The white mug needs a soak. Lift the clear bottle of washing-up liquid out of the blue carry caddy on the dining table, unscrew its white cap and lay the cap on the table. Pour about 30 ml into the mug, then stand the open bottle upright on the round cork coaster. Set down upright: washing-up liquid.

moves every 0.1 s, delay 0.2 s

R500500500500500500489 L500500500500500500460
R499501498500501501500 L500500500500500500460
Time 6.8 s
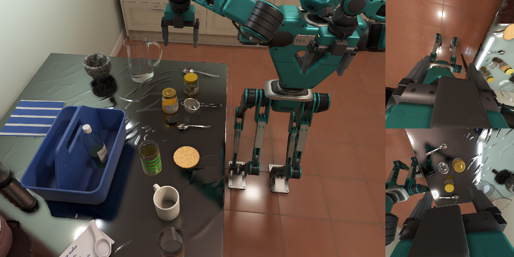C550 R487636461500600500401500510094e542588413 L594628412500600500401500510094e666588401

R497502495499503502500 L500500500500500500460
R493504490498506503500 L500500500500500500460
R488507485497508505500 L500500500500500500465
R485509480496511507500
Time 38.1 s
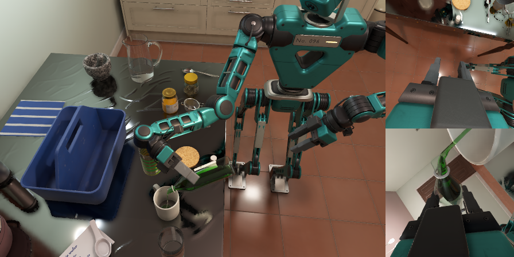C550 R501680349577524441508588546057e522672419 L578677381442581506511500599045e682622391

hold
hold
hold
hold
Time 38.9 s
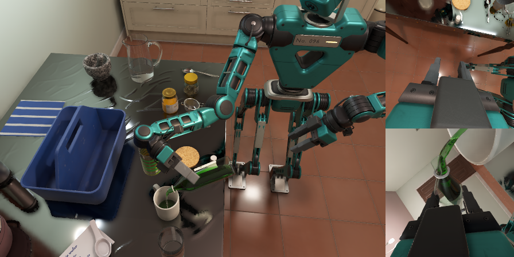C550 R501680349577524441508588546057e522672419 L578677381442581506511500599045e682622391

hold
R500501500500500501500
R501506501498500508500e500509506
R502512501496500515500e501517513
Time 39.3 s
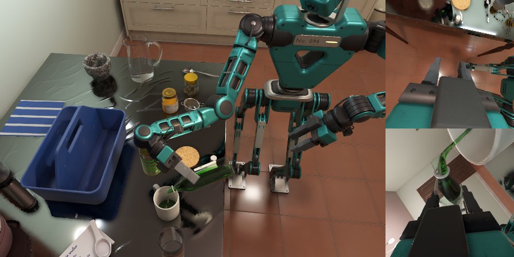C550 R501680349577524441508588546057e522672419 L578677381442581506511500599045e682622391

R502514501494500518500e500520517
R501514501494500518500e498519519
R500515501495500518500e496518520
R499514500495500516500e497514517
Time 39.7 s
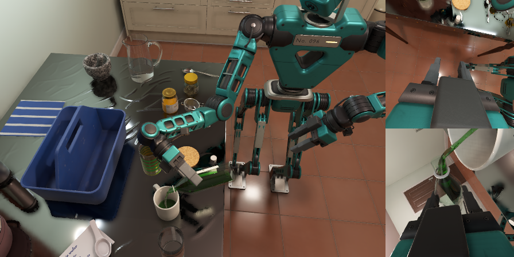C550 R501685349570537439487591540057e522678424 L578677381442581506511500599045e682622391

R500508500497499510500
hold
hold
hold
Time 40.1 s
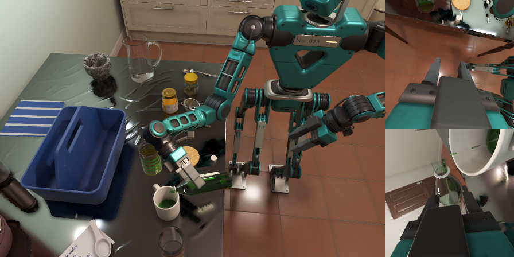C550 R501690349562547437469588535057e521684430 L578677381442581506511500599045e682622391

hold
hold
hold
hold
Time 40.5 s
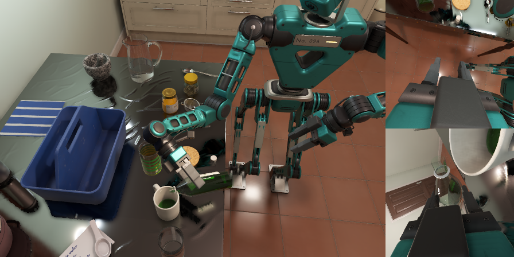C550 R501690349562547437469588535057e521684430 L578677381442581506511500599045e682622391

hold
hold
R500499500
R500497500499500501500
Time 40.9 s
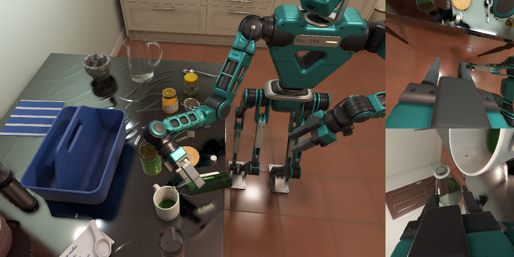C550 R501690349562547437469588535057e521684430 L578677381442581506511500599045e682622391

R500495500498500504500
R500491500497500508500
R500487500497500511500
R500483500496500513500
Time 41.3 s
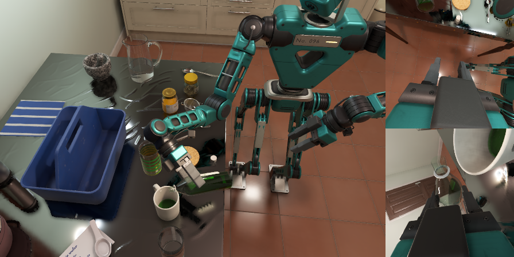C550 R501688349558549436463587533057e521684431 L578677381442581506511500599045e682622391

R499481500495500515500
R499481501495499516500
R499483503494498515500
R498487506493495512500
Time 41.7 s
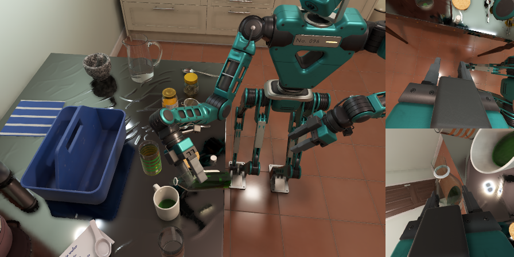C550 R501681349546557432443578527057e521685432 L578677381442581506511500599045e682622391

R498491509492492510500
R497494513491489509500
R497496516491488507500e489504514
R497498517491487506500e484503519
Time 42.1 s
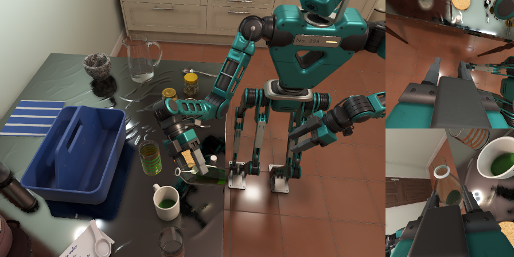C550 R500677352543557430430570514057e520686434 L578677381442581506511500599045e682622391

R498499516491486506500e481502521 L500500500
R498499516491486507500e481500521
R498499517491486507500e482499520
R498498518491486506500e483497520
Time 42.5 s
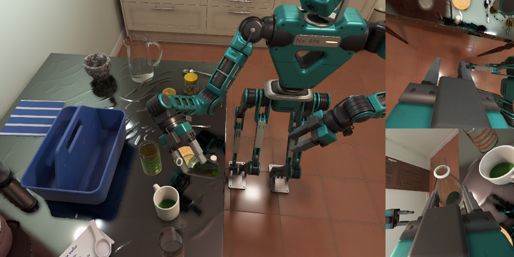C550 R499676359551553432422562489057e513687441 L578677381442581506511500599045e682622391

R498499517491486506500e483496519
R497499517491486507500e483495519
R497499517491486507500e483494518
R497499517491486506500e484492517
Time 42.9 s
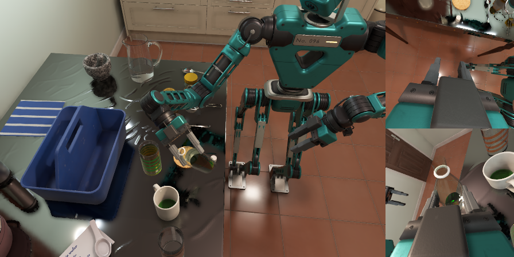C550 R498676367560549437421550464057e506686450 L578677381442581506511500599045e682622391

R497499518492486506500e485491517
R497499518491487507500e485491517
R497499518491487507500e486491516
R497499517491486507500e487489514
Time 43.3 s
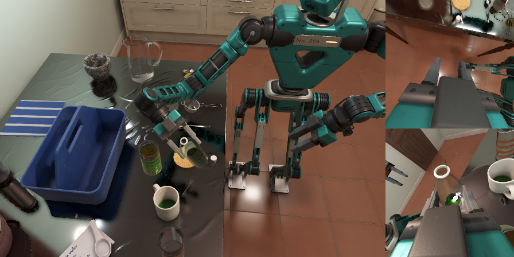C550 R497675375568548444427536442057e499683458 L578677381442581506511500599045e682622391

R497500518491486507500e487488514
R497502519492486507500e488489515
R496505521492486507500e489489517
R496510523492487506500e490489521
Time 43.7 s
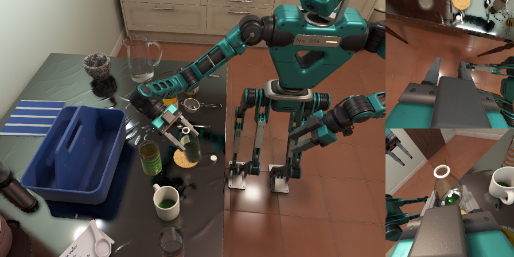C550 R495676382573548452438519424057e493678465 L578677381442581506511500599045e682622391

R495515524492488505500e491490524
R495518521494491505500e496496519
R496519517496493504500e501502512
R498515510
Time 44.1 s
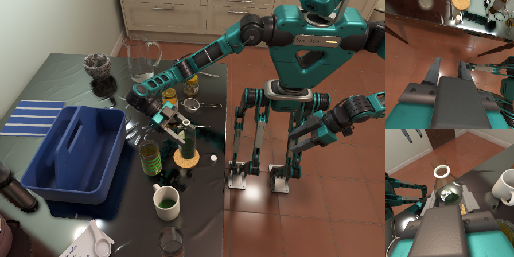C550 R493681392577550460452504412057e488674473 L578677381442581506511500599045e682622391

R500511504
R500507500
R500504500
R500501500499500500500
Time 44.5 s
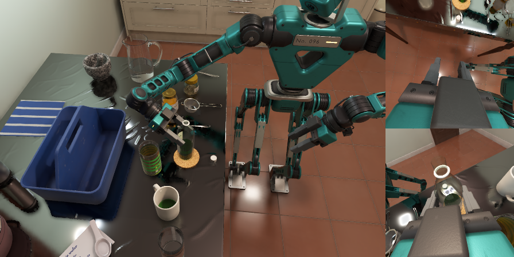C550 R493687396577551462456501410057e489675477 L578677381442581506511500599045e682622391

hold
hold
R500502499500500500531
hold
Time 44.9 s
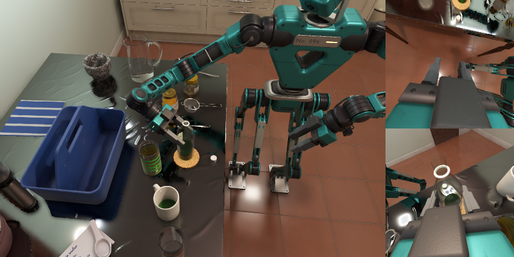C550 R492688396578550462456500410057e489675477 L578677381442581506511500599045e682622391

hold
hold
hold
hold
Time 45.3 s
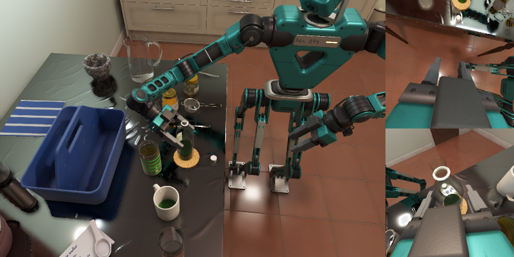C550 R492688396578550462456500410080e489675477 L578677381442581506511500599045e682622391

hold
hold
hold
hold
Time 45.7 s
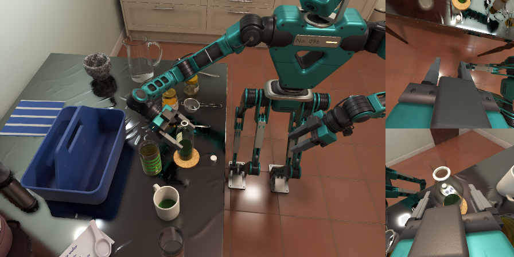C550 R492688396578550462456500410088e489675477 L578677381442581506511500599045e682622391

R500499501
R498498502
R494496503e494490504
R489492505e490484506
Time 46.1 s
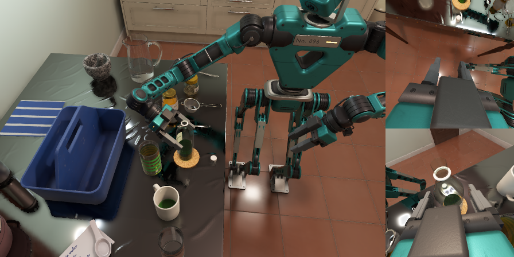C550 R492688396578550462456500410088e489675477 L578677381442581506511500599045e682622391

R484489508e489483505
R479485510e487479505
R476480512e486476504
R475475513e487475503
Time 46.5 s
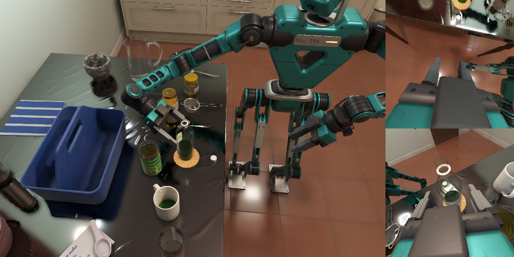C550 R487684399578550462456500410088e486670479 L578677381442581506511500599045e682622391

R475472513e487472502
R476472511e488470501
R480475509e490470502
R486481507e493478501
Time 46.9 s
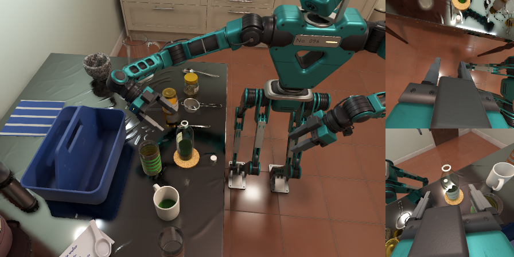C550 R476673404578550462456500410088e480659481 L578677381442581506511500599045e682622391

R492488504
R496495502
hold
R500500500
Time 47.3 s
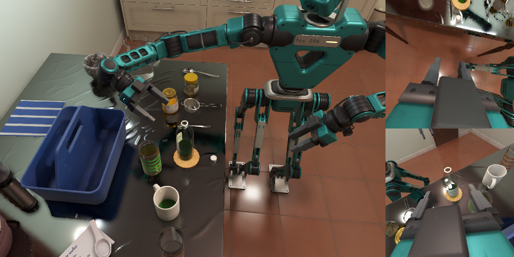C550 R470665407578550462456500410088e477649481 L578677381442581506511500599045e682622391

hold
hold
hold
hold
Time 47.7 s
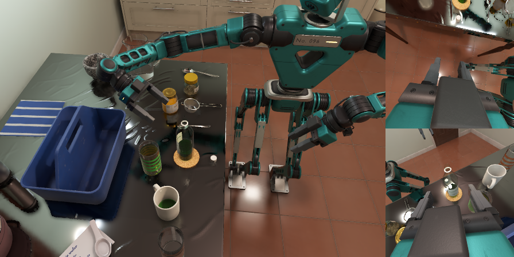C550 R470665407578550462456500410088e477649481 L578677381442581506511500599045e682622391

hold
hold
hold
hold
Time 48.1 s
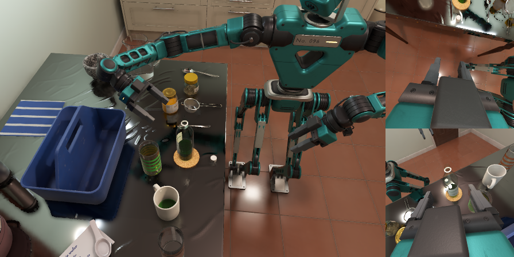C550 R470665407578550462456500410088e477649481 L578677381442581506511500599045e682622391

hold
hold
hold
hold
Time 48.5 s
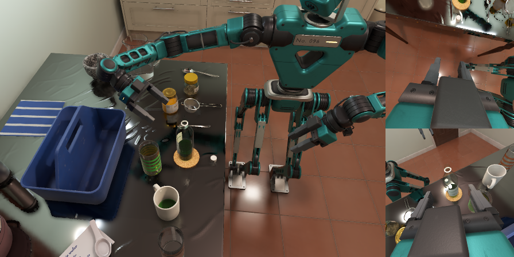C550 R470665407578550462456500410088e477649481 L578677381442581506511500599045e682622391

hold
hold
hold
hold
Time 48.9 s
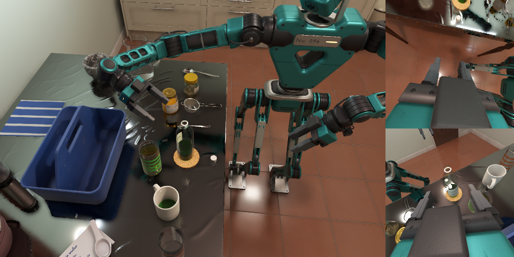C550 R470665407578550462456500410088e477649481 L578677381442581506511500599045e682622391

done
